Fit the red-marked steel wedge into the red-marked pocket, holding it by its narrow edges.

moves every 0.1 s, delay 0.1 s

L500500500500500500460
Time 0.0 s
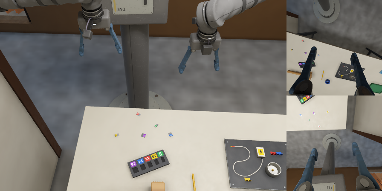C554 R456678425500600500400500492124e376629442 L548699421500600500600500508124e616631470

L493503499500499500460
L483509496500496500460
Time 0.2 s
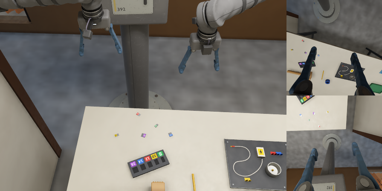C554 R456678425500600500400500492124e376629442 L548699421500600500600500508124e616631470

L469516493500492500500
L457522489500489500460
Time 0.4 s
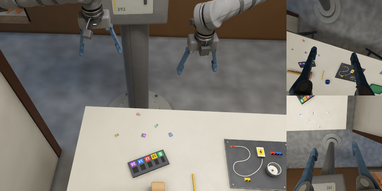C554 R456678425500600500400500492124e376629442 L543702420500600500599500512103e613631466

L449527488500486500460
L445530487500483500460
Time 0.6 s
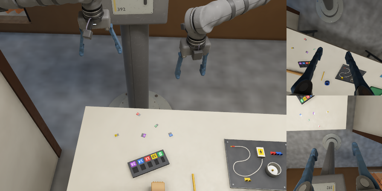C554 R456678425500600500400500492124e376629442 L535706418501600500598499519084e607632459

L444531487499481501460
L444532487499479501460
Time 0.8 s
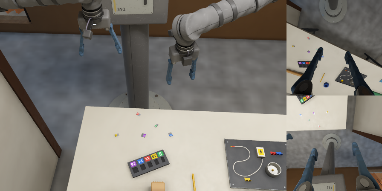C554 R456678425500600500400500492124e376629442 L526711416501600501595499530058e600633451

L445533487499478501472
L445534488499477501500
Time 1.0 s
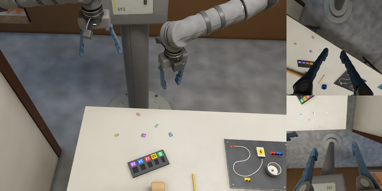C554 R456678425500600500400500492124e376629442 L517716414501600500591499541043e593636444

L446536488499477501500
L447538488499476501500
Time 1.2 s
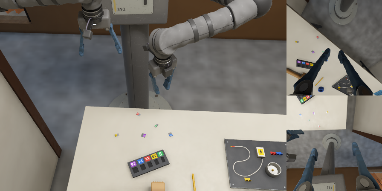C554 R456678425500600500400500492124e376629442 L508722412501600500585499553030e585640438

L449540488499475501500
L452542488499475501500
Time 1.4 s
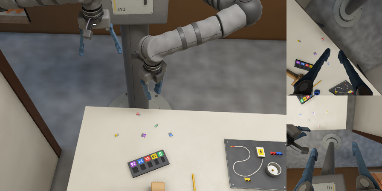C554 R456678425500600500400500492124e376629442 L499729410501600501577499564030e577645433

L458543490499476500500
L466542491499479500500
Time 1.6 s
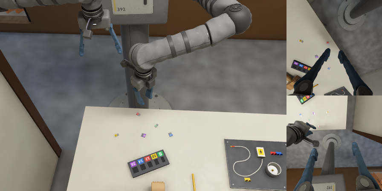C554 R456678425500600500400500492124e376629442 L492736409501600501567499574030e569650430

L476537494498484500500
L486531496
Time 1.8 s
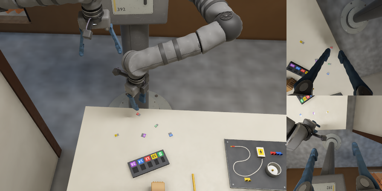C554 R456678425500600500400500492124e376629442 L487742408502600501558499581030e564655427

L493521497499496501500
L497512499
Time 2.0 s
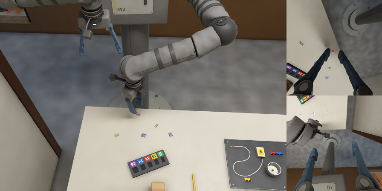C554 R456678425500600500400500492124e376629442 L485747407501600500556499583030e562658427

hold
hold
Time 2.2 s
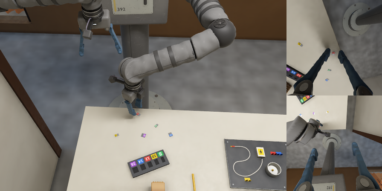C554 R456678425500600500400500492124e376629442 L485748407501600500555499583030e562659427

hold
L500501499500500500484
L500505499
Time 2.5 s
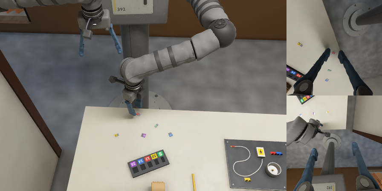C554 R456678425500600500400500492124e376629442 L485748407501600500555500583030e562659427

L499511499
L499514499
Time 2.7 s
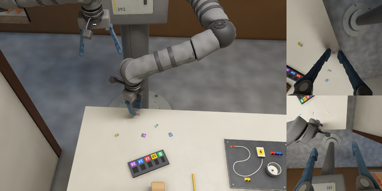C554 R456678425500600500400500492124e376629442 L485749407501600500555500583014e562659427

L500514500
L500511500
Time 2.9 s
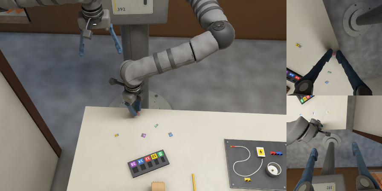C554 R456678425500600500400500492124e376629442 L485752407501600500555500583014e561661427

L500508500
L500505500
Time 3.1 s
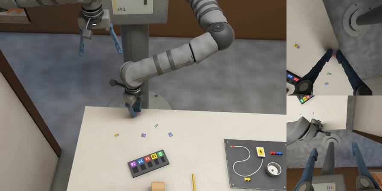C554 R456678425500600500400500492124e376629442 L485753407501600500555499583014e561662427

hold
L500502500499500500494
hold
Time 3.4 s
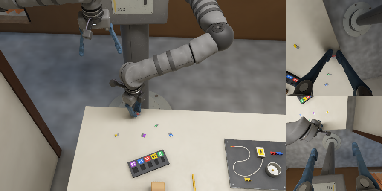C554 R456678425500600500400500492124e376629442 L485753407501600500555500583014e561662427

hold
hold
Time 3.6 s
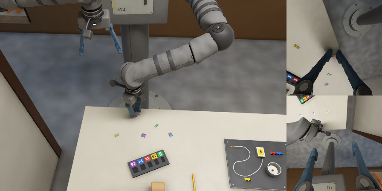C554 R456678425500600500400500492124e376629442 L485754407501600499555500583008e561662427

hold
hold
L501496496501496500500
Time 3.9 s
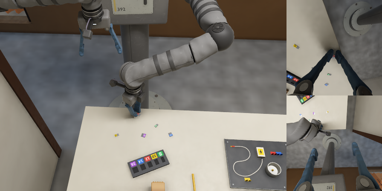C554 R456678425500600500400500492124e376629442 L485754407501600499555500583007e561662427

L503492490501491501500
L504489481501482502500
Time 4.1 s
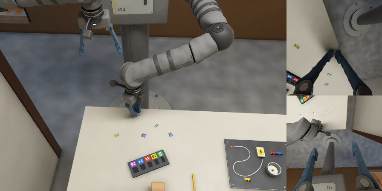C554 R456678425500600500400500492124e376629442 L485753406501600500554500584007e561662427

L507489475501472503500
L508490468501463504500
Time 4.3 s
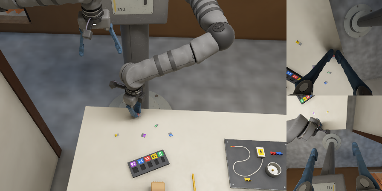C554 R456678425500600500400500492124e376629442 L486751403500600500544500590008e563662427

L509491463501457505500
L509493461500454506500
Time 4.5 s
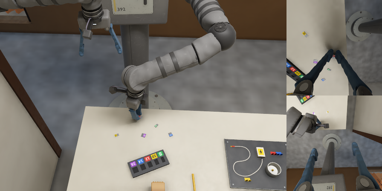C554 R456678425500600500400500492124e376629442 L487750398497600501524500597009e564663427

L510494460499452506497
L510496460499451506500
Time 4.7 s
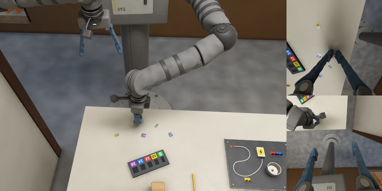C554 R456678425500600500400500492124e376629442 L489748391494600500497500600008e566665428

L510496459498451505500
L510496459497452505500
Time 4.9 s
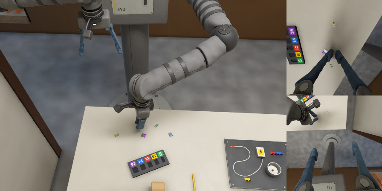C554 R456678425500600500400500492124e376629442 L490748384491600497469500595007e567667428

L511497459496452504500
L511497459495452504500
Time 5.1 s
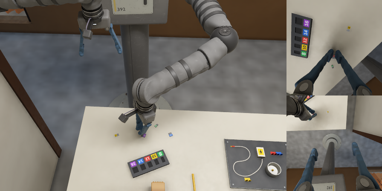C554 R456678425500600500400500492124e376629442 L492747378490599493444500583007e567668428

L511498459495451504500
L511498459495451503500
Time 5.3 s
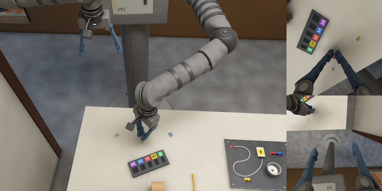C554 R456678425500600500400500492124e376629442 L494747371490599488423500564007e566669428

L511498459494452502500
L511498460494453501500
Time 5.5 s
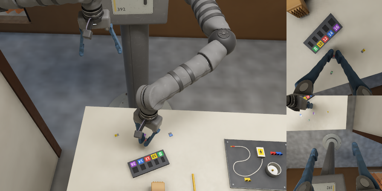C554 R456678425500600500400500492124e376629442 L496746364492598483408500540007e563670427

L511500461494455500500
L510501464494459500500
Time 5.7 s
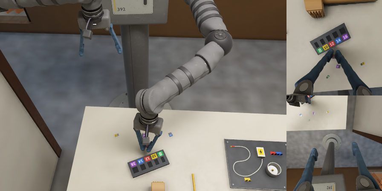C554 R456678425500600500400500492124e376629442 L497746357497598479401500514007e559671427

L509502468495464499500
L508503473496470499500
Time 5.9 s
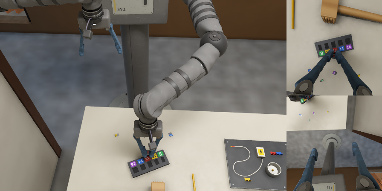C554 R456678425500600500400500492124e376629442 L499746351502597476400500491007e554671426

L507504477497476499500
L506507483497484499500
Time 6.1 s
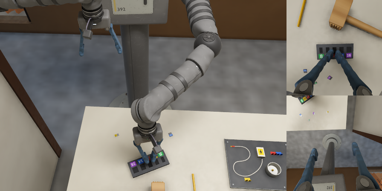C554 R456678425500600500400500492124e376629442 L500747347507597475404500474007e549672425

L504508489
L502507495
